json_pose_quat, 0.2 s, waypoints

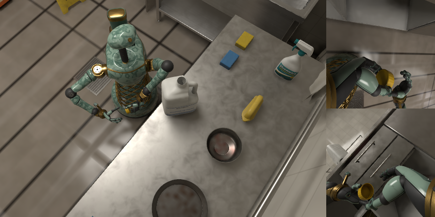R 338 -90 540, -18 95 26, 98 13 17, 72, tips 13 -3 105, 17 81 106, 3 81 105. L 328 -23 559, 17 -95 -26, -13 -28 95, 39, tips 12 -13 104, 17 -66 105, 3 -65 105. Camera 994 134 2188, -37 4 -93, 13 99 -1
{"right": {"position": [0.338, -0.090, 0.540], "rotation": [0.563, -0.346, -0.500, -0.560], "gripper": 0.072, "thumb": [0.013, -0.003, 0.105], "index": [0.017, 0.081, 0.106], "middle": [0.003, 0.081, 0.105]}, "left": {"position": [0.328, -0.023, 0.559], "rotation": [0.598, 0.794, 0.000, 0.106], "gripper": 0.039, "thumb": [0.012, -0.013, 0.104], "index": [0.017, -0.066, 0.105], "middle": [0.003, -0.065, 0.105]}}

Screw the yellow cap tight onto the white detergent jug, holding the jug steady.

{"right": {"position": [0.339, -0.089, 0.560], "gripper": 0.071, "middle": [0.003, 0.081, 0.106]}, "left": {"position": [0.328, -0.024, 0.580], "gripper": 0.024, "thumb": [0.015, -0.045, 0.094], "index": [0.017, -0.044, 0.100], "middle": [0.003, -0.054, 0.103]}}
